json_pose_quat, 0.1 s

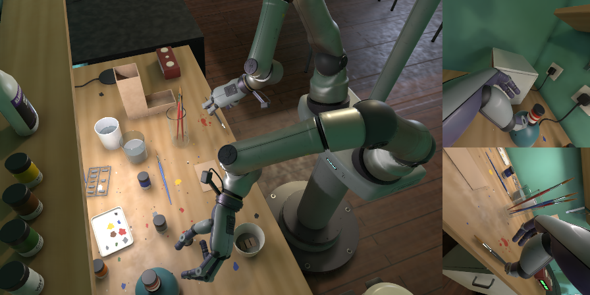R 443 -223 872, 5 -46 -89, 100 1 5, 50, tips 16 18 137, 26 85 138, 6 85 138, -11 30 88. L 717 290 967, 82 0 -57, 1 -100 0, 52, tips 16 -17 137, 26 -85 137, 5 -86 138, -11 -31 88. Camera 727 551 1690, -22 -58 -79, -94 35 0
{"right": {"position": [0.443, -0.223, 0.872], "rotation": [0.186, 0.689, 0.685, -0.149], "gripper": 0.050, "thumb": [0.016, 0.018, 0.137], "index": [0.026, 0.085, 0.138], "middle": [0.006, 0.085, 0.138], "ring": [-0.011, 0.030, 0.088]}, "left": {"position": [0.717, 0.290, 0.967], "rotation": [0.000, -0.885, -0.003, -0.466], "gripper": 0.052, "thumb": [0.016, -0.017, 0.137], "index": [0.026, -0.085, 0.137], "middle": [0.005, -0.086, 0.138], "ring": [-0.011, -0.031, 0.088]}}

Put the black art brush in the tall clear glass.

{"right": {"middle": [0.005, 0.084, 0.138], "ring": [-0.011, 0.031, 0.088]}, "left": {"position": [0.702, 0.290, 0.978], "rotation": [0.001, -0.885, -0.004, -0.465], "thumb": [0.016, -0.017, 0.136], "index": [0.025, -0.085, 0.137], "middle": [0.005, -0.086, 0.137], "ring": [-0.011, -0.030, 0.087]}}
